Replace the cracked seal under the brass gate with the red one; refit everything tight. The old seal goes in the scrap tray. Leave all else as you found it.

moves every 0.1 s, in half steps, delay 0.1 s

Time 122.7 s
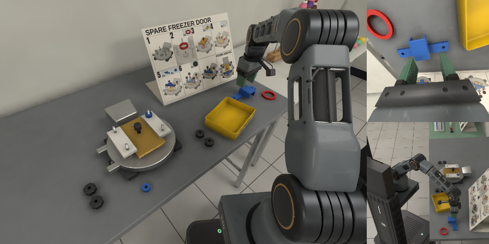C546 R566616422500600500422500438052e564537343

R414460453
R412468452
R410474452
R407478451
R407482451
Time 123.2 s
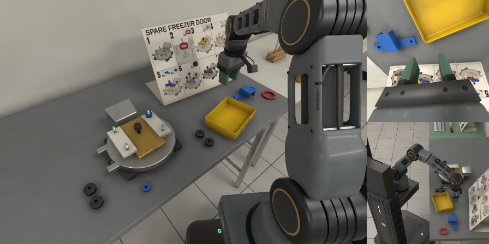C546 R543606409501600500422501438040e555526332

R409484451
R407488451
R407490451
R407492449
R407494449
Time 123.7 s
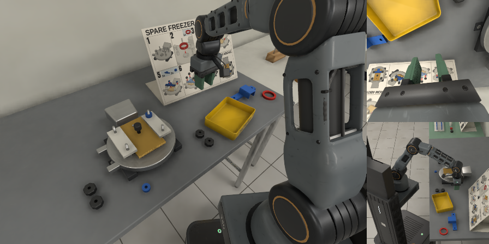C546 R520603397501600500422501438035e547521323

R407498449
R407502451
R407506451
R407510451
R409518451
